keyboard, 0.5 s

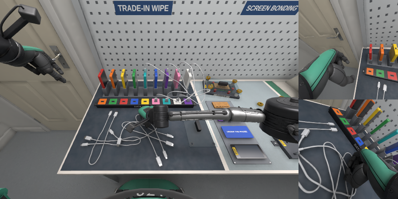R -25 494 285, -2 100 1, -44 -2 90, 0, tips 17 36 106, 19 55 107, 6 44 74, -10 40 66, -21 39 59. L -321 235 330, 23 96 17, 58 0 -82, 26, tips 15 -18 124, 15 -76 125, 7 -44 74, -10 -40 66, -21 -39 59. Base. Head 0 43. Camera 489, 0 74 67, 100 0 0

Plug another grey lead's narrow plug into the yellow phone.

R> thumb 1 5 0 index 1 -4 -1 L> x1
